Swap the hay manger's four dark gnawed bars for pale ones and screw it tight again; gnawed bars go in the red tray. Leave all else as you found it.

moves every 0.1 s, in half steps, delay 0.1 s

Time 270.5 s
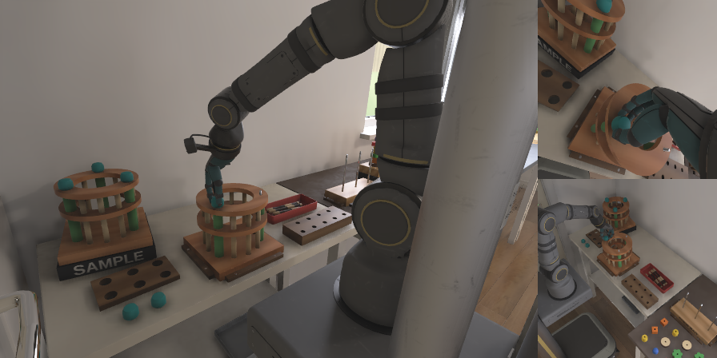C520 R476568404506598479470522593020t513522605i521553606m505556605e544480354

R508498502501648498500
R507498499501650498500
R508498497502650496500
R506500496500650496500
R504500495499650497500
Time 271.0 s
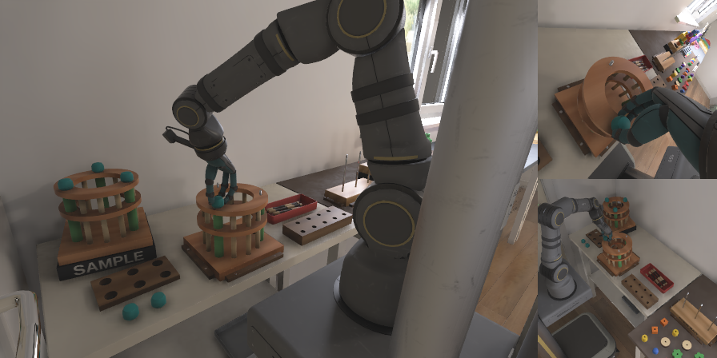C520 R477568405483598487575522562020t513522605i521553606m505556605e531484361

R503500493499650497500
R503498493500650500500
R501498494500634500500
R500498496500590500500t500512497i498493498
hold
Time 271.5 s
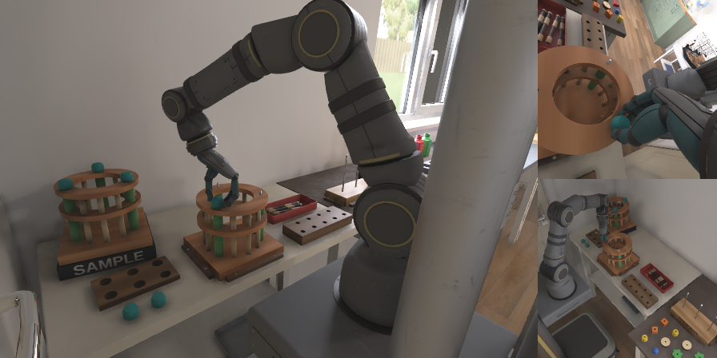C520 R477568404479598506594521475020t513522605i521553605m505555605e524488367

R500498500498514499500t500513496i498492498
hold
R500498500500500500500
hold
hold
Rt500512497i498493498
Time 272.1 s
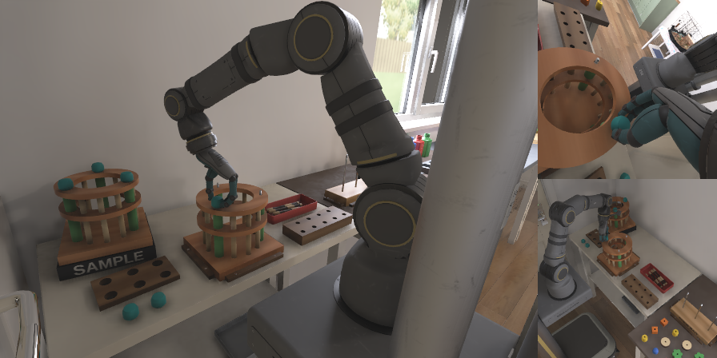C520 R477568404481598508591520463020t513521604i521553606m505555605e522489368

Rt500505499i499497499m500497499
R500498500500496500500t500499500i500501500m500501500
Rt500499500
R500498500500492500500t500499500i500502500m500502500
R499500502499460502500t500498500i500502500m500502500
R500500504499414502500t500496500i500504500m500504500
R502500505500374500500i499507500
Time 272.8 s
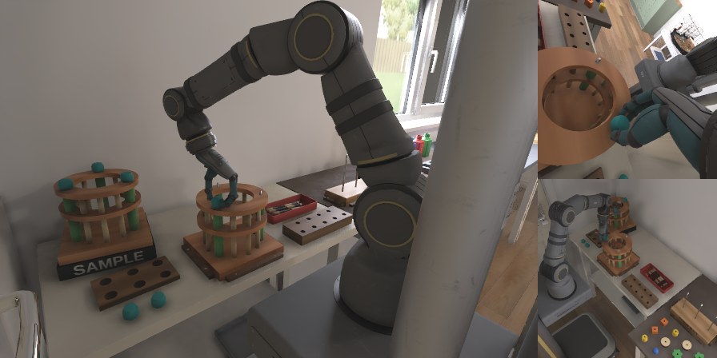C520 R477567404480598505595521475026t513519605i521556606m505558606e523488367

R499498506502356501500t500499500i499505499
R499498506502350501500i499502500
R497498505500350500500t500502500m501500500
R497498505501350498500i500499500
R496498503501350498500
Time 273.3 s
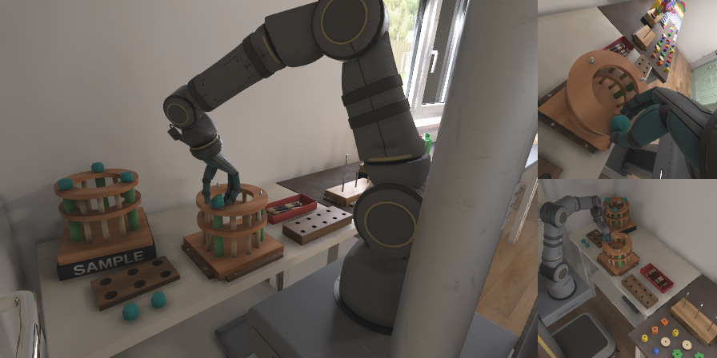C520 R476568404485598485569522569031t513517605i520561606m505561606e533483360

R496498503500350500500t499500500
R496500500500350500500
R497500501500356500500
R497498501502364501500
R497498501502372501500
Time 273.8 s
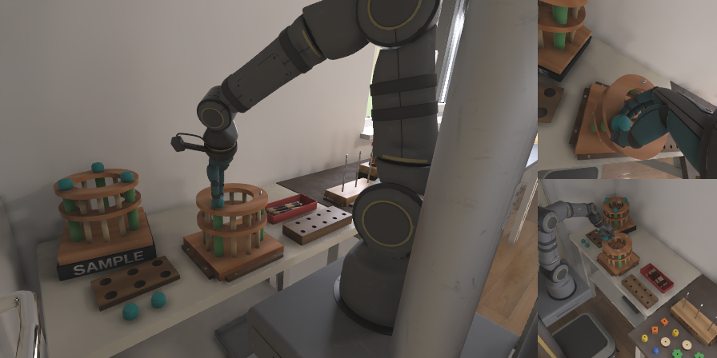C520 R476568404507598479471522593030t513518605i520560605m506560606e544480354

R497498501502376501500
R497500501502378501500
R498498499502374501500
R499500497500368500500
R499500497499362502500
